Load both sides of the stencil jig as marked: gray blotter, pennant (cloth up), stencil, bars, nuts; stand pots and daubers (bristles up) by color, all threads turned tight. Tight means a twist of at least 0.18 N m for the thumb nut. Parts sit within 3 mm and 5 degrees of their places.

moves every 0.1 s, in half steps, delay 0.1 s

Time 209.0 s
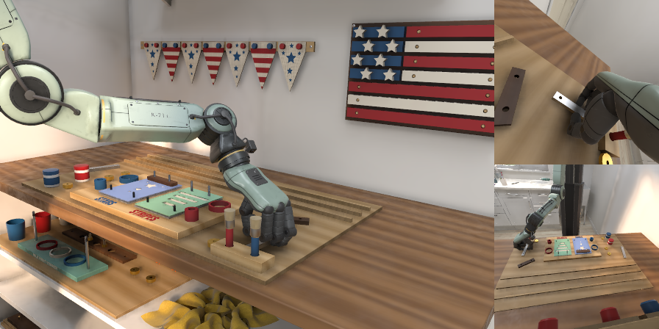C516 R514603458500600500575500434006t522538628i524574630m508552589r487549580e413528437

Rt500503500i500498500
Rt500500499
Rt500502498i500498498m500500498r500500498
Rt501504498i501495498m500500496r500500496
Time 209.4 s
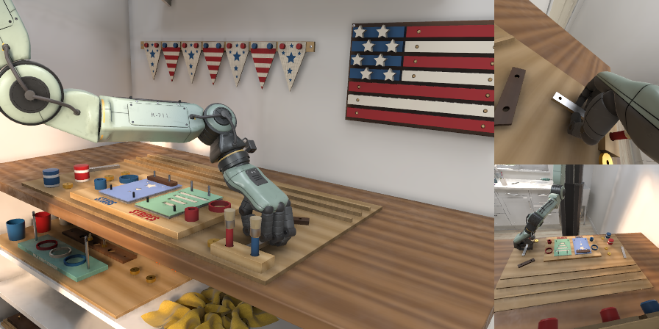C516 R514603458500600500575500434005t522538628i524573630m508552589r487549579e413528437

hold
R500498500t501505498i501495498m500500496r500500497
R500494500m500500496r500500497
R501488501i501495498m500500496r500500497
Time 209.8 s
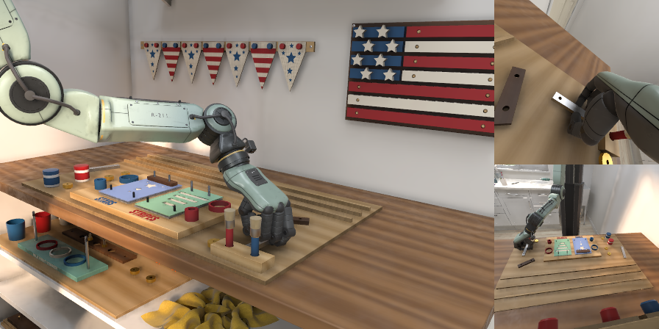C516 R514603458500600500575500434004t522539628i524572630m508552583r487549574e413528437

R500482500m500500496r500501497
R500478500m500500496r500501497
R500478500
R500486500m500501497r500501497
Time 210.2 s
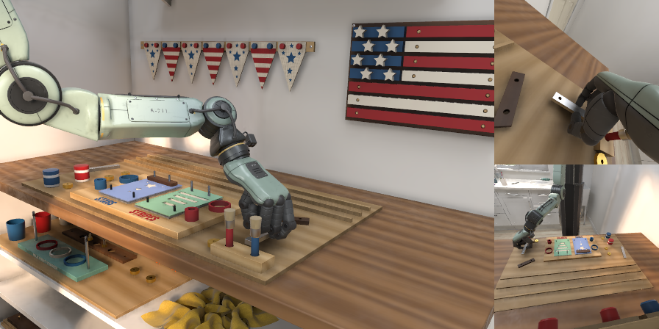C516 R514598458500600500575500434004t522539628i524572630m508552578r487550571e412528437

hold
hold
R480482512500486500500m500501499r500501498
R459464525499468499500
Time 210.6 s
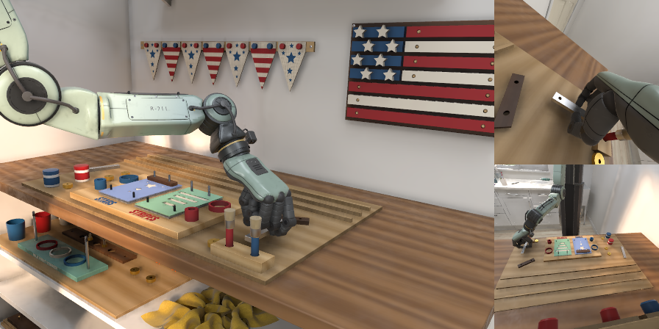C516 R513597459500600500578500437004t522539628i524572630m508554576r486551568e410529436

R443454534499456499500
R433452538500448500500
R427466541500444500500
R429484542501442499500
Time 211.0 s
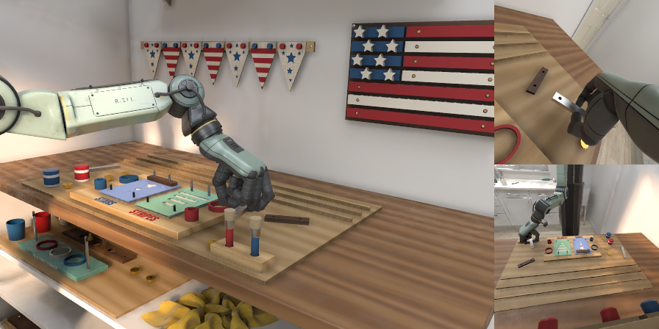C516 R498587467501600499595498470005t522539628i524572630m508554576r486551567e393532428

R427494544501442499500
R427498544501442501500
R427500544501440501500
R427502544503440500500
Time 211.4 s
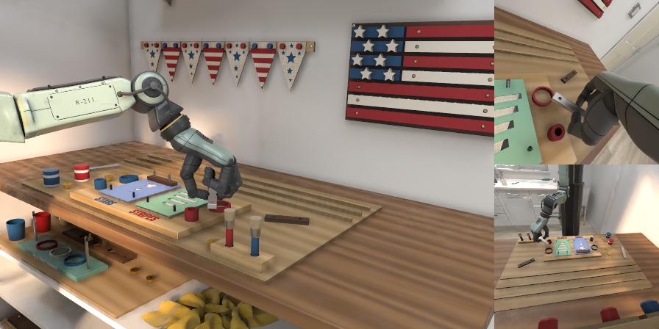C516 R482586476502600499599498514005t522539628i524572630m508554576r486551567e380533420

R426504542503442500500
R427506541503442500500
R429512542503442500500
R431516542503444500500
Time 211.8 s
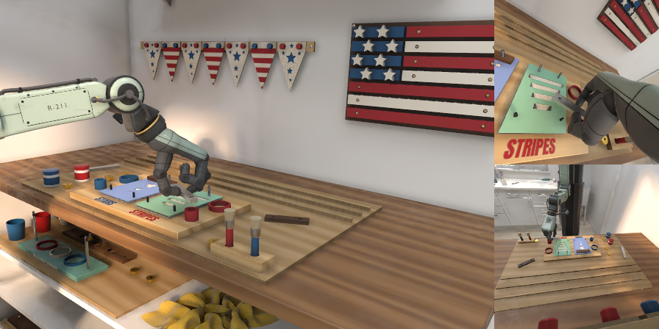C516 R466588485503600501584497555005t522539628i524572630m508554576r486551567e372532414

R440518536504452501500
R454516528503462503500
R475512515501480501500
R493508507501494501500
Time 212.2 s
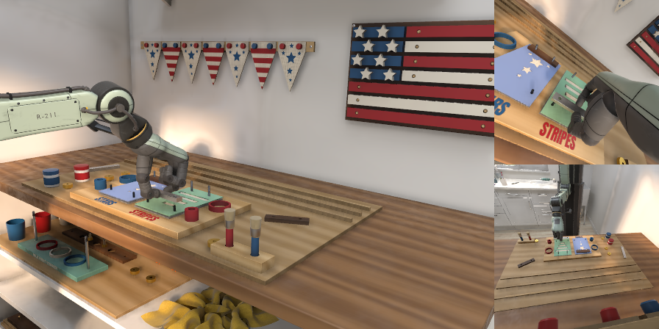C516 R456591491503600502565496576005t522539628i524572630m508554576r486551567e370531412

R499508501
R501506499501500501500
hold
R501500501
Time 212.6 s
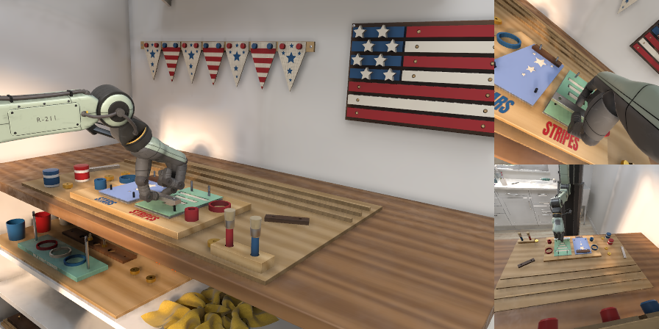C516 R456592491502600503565496576005t522539628i524572630m508554576r486551567e370531412

hold
hold
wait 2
R500498500e499508499
Re499514499
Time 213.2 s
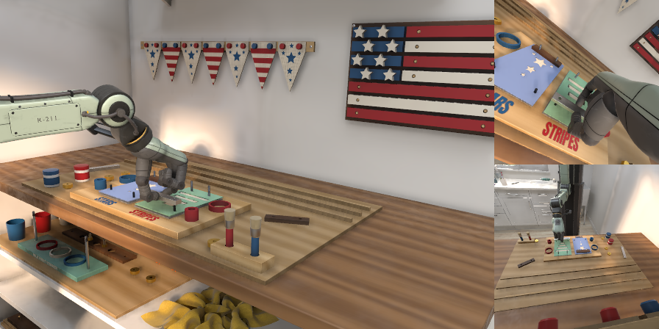C516 R456592492502600503565496576005t522539628i524572630m508554576r486551567e370532412

Re499518499
Re500522500
R500498500e500528500
Re500532500
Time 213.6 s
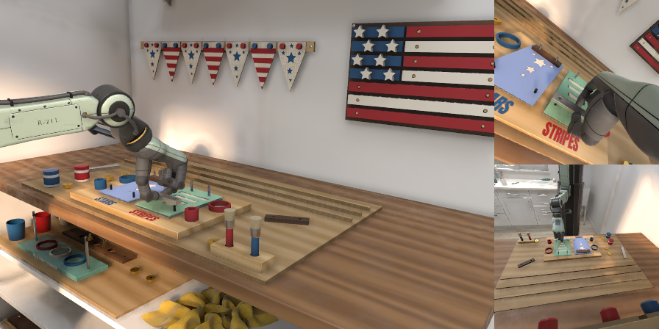C516 R456592492502600503565496576005t522539628i524572630m508554576r486551567e370537412

Re501534501
Re501538501
R500498500e503540503
Re504542504
